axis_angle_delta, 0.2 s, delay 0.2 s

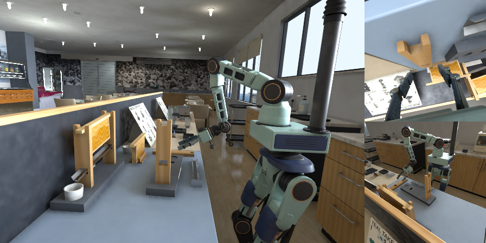R 450 -260 62, 89 -1 -45, 1 100 -1, 80. Base. Camera 427 911 408, 2 -99 -17, -100 -3 4

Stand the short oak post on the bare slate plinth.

position: 2.1 0.0 -3.4; rotation: 0.58 0.46 0.67 0.6
base: 0.0 0.0 0.0
